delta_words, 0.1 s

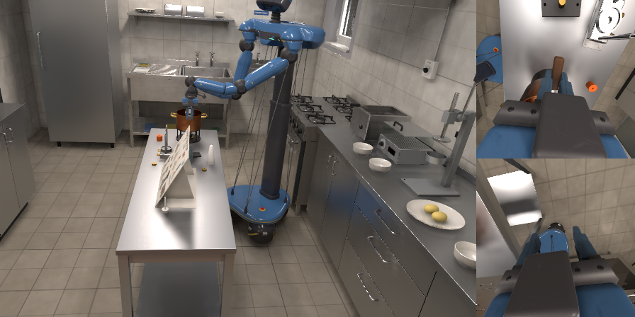R -296 879 2687, -8 100 -1, -13 0 99, 66. L -254 764 2212, 0 98 -18, -99 -2 -15, 17. Base. Camera 962, 3 42 91, 100 -7 0

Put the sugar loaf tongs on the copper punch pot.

R right 0 L away 1 tipright 1 open 19 B500500500
